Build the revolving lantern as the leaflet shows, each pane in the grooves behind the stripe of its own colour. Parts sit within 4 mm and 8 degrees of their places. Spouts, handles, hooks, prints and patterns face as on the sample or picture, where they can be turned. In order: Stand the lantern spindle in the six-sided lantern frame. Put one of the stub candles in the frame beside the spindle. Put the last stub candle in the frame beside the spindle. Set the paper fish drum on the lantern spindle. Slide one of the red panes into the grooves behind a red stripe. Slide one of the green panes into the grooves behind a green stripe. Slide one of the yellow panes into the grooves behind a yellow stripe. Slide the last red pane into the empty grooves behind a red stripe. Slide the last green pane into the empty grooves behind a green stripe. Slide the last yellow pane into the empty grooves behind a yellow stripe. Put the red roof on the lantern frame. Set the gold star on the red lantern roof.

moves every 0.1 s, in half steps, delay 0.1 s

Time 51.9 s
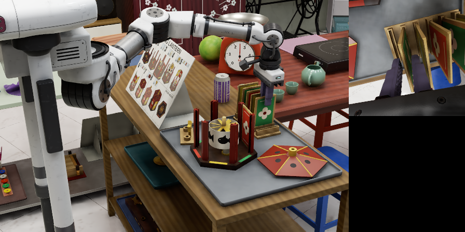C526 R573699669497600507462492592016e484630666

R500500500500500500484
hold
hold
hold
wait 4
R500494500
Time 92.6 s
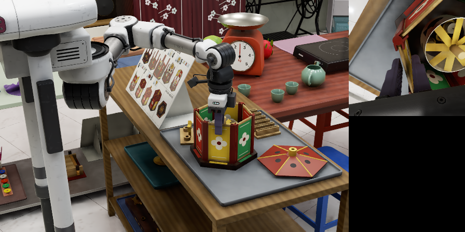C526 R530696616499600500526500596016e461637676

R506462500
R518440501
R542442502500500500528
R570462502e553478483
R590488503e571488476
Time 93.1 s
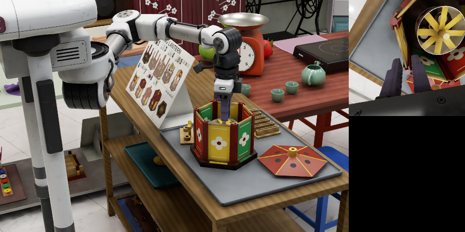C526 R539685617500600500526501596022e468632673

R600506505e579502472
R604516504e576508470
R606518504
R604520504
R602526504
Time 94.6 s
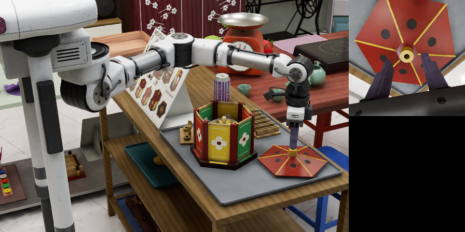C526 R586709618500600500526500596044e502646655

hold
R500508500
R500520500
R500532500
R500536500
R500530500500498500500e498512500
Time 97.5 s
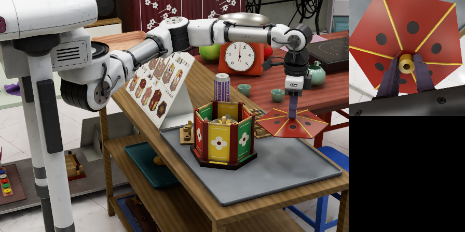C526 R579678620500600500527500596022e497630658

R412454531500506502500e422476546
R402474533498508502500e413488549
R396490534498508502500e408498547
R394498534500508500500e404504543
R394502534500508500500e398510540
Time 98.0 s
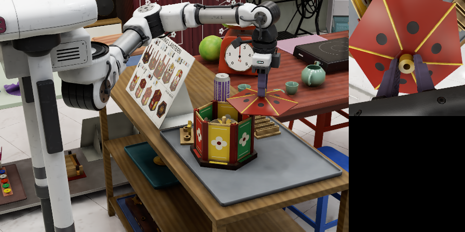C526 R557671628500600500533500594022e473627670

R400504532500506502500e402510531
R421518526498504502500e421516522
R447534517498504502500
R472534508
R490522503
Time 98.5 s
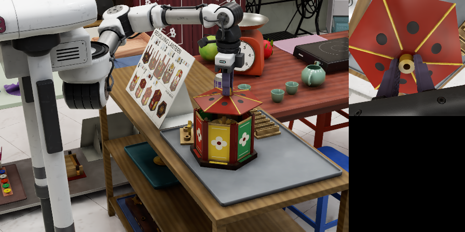C526 R536676635500600499537501593022e455631676

R498510500
hold
R500500500
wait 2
R500506500
R500512500
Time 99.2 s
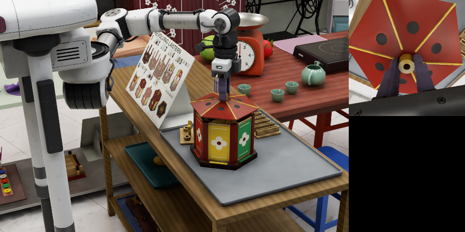C526 R536678635499600499537501593022e455632676

R500518500
R500518500
R500516500
R500512500
hold
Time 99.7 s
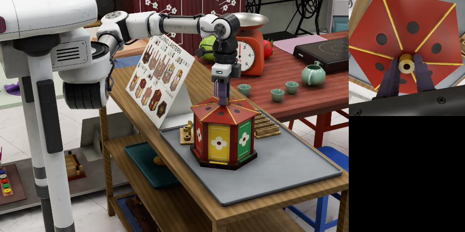C526 R536683635500600499537501593022e455635676

hold
R500502500500500500516
hold
hold
hold
hold
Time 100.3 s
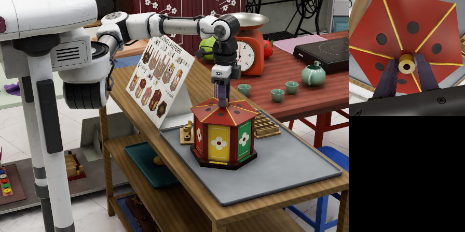C526 R536683635500600499537501593038e455635676

hold
R500498500500498500500
R502488500500492500500
R500474500500484500500e500476496
R498450502500466500500
R494426504500450500500
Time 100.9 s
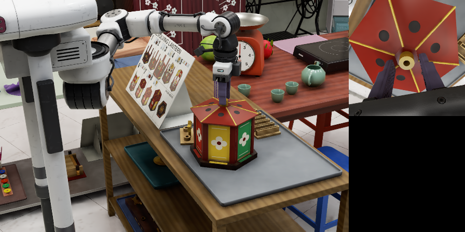C526 R536677635500600499524501597038e455631676

R487420513500434504500e487442489
R477430523500426508492e477440487
R462452534499424512500e463454490
R450478545495424514500e450472495
R439506555491424517500e436494501
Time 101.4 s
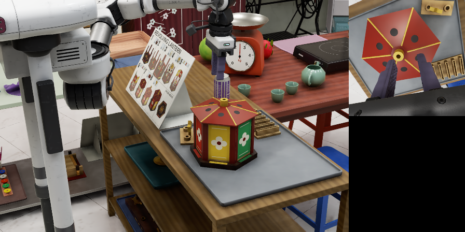C526 R528662642493600496460501592030e447618673

R431528562489426517500e428506502
R435550560487426515500e426518502
R443566553487424513500e428528502
R456582540486424509500e434536502
R470594530490426505500e440540501
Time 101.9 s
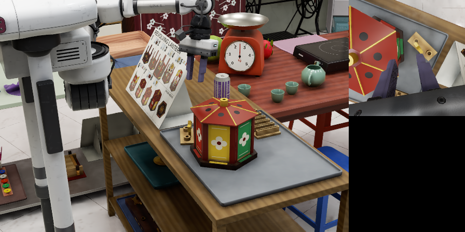C526 R513676657489597477410500544030e428624674

R483602519494430502500e452542501
R494604508498434502500e462540500
R500592502500446500500e472534500
R502570500500458500500
R502542502500474500500
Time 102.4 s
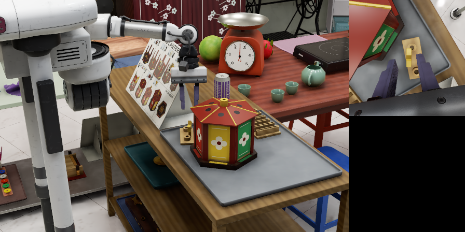C526 R511701659502596472400499491030e419633674

R502522500500486500500
R502510500
R500502500
hold
hold
hold
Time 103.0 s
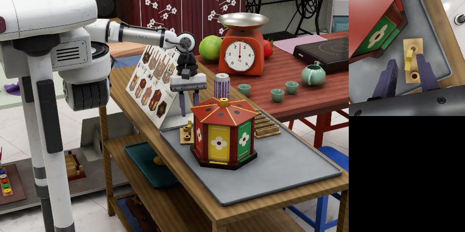C526 R511704659504596472401499485030e418635674

R500500500
R500506500
R500514500
R500526500
R500536500
R500542500
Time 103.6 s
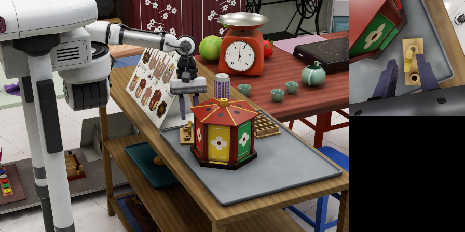C526 R511710659504596472401499485030e419638675

R500542500e500514502
R500534500
R500522500
R500510500
R500504500
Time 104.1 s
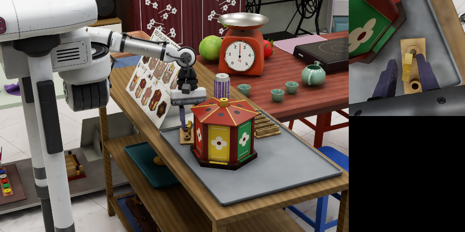C526 R511716659504596472401499485030e419641675

hold
R500500500500500500470
hold
hold
hold
hold
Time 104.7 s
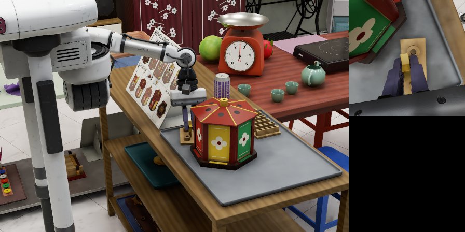C526 R511717659504596472401499485010e419641675

hold
R500494500
R500484500
R500466500
R500446500
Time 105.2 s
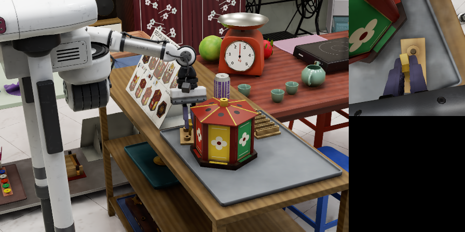C526 R511711659504596472401499485010e419639675

R502424498
R504406498e496448492
R510396491500498500500
R519396481
R530402470500498500500
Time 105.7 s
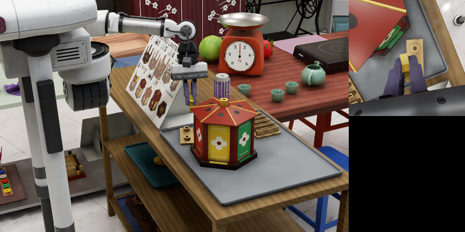C526 R514686657504596473401500483010e419627673

R540408460500496500500e536450496
R549418449500494500500e548448495
R559430443498492500500e558458497
R565442438498492500500e568490506
R565452436500492500500e570498506
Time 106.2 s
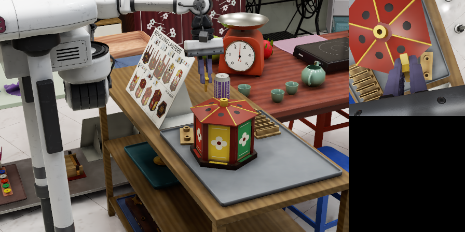C526 R527668644505596473402499478010e433617673

R557474445500492498500e562492501
R542504458
R525522477
R509524489500498500500
R502516498
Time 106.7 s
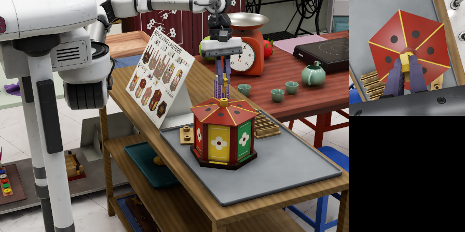C526 R536668634507596473403499474010e444617673

hold
hold
hold
R500508500498502500500
R500516500
R500520500
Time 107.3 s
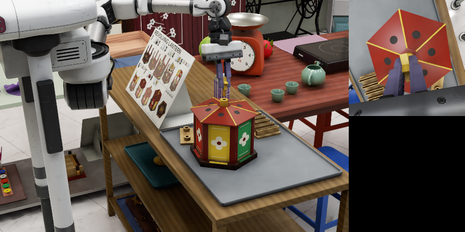C526 R536670634507596472403499475010e444619674

R500520500
R500522500
R500522500
R500526500
R500530500500500500500
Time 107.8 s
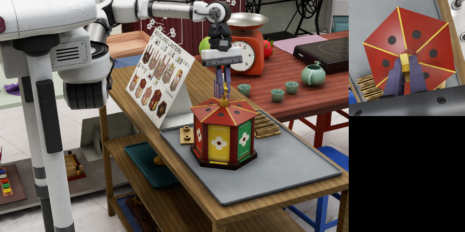C526 R536674634507596472403500475010e444621674

R500530500e500506502
R500528500
R500522500
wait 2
R500512500
R500508500500500500500
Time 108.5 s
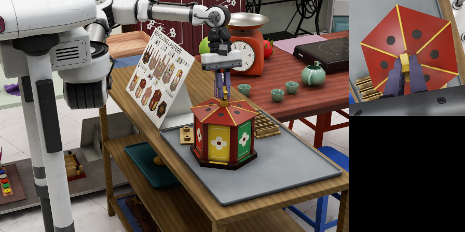C526 R536676634507596472403500475010e444621675

R500504500
R500502500500500500521
hold
hold
hold
hold
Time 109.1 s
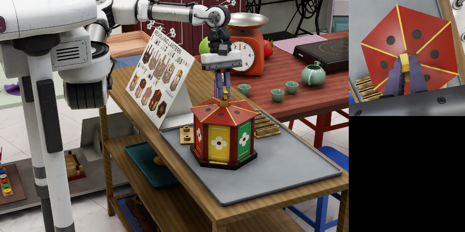C526 R536677634507596472403500475024e443621675

hold
R500496500
R500488500
R500476500
R500452500
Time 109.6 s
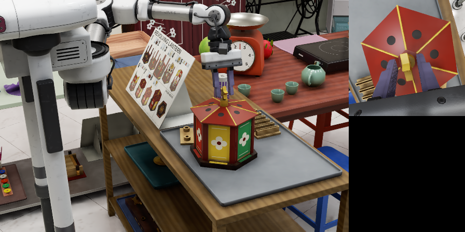C526 R536674634507596472403500475031e443620674

R498428500
R490416497e498486494
R478420493500500500539e488492497
R451440487
R427462482
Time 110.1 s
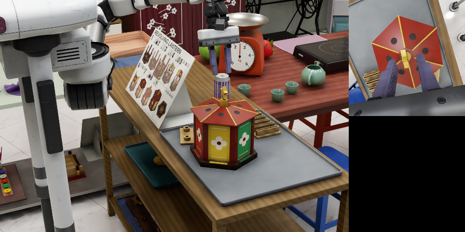C526 R531655633508596472403500475031e440616673

R425480480
R439488483
R461494488
R480496495
R492498498
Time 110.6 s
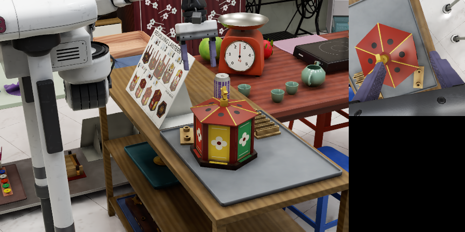C526 R517651629508596472403501475070e428617672

hold
hold
hold
hold
hold
